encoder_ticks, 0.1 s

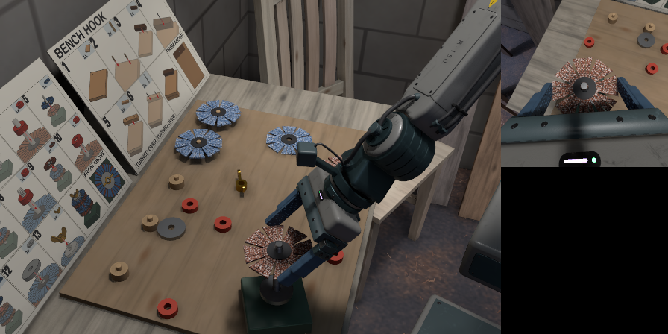R joints -54 23 9 114 -73 16 -95, 382 488 164, 48 42 -77, 67 -74 1, 99. Torso joints 528. Base. Camera 118 955 767, 43 -63 -65, -82 -57 1
1431,2308,2146,3346,1220,2235,972,99,528,0,0,2048

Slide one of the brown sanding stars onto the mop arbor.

1393,2335,2101,3355,1128,2212,1077,89,528,0,0,2048
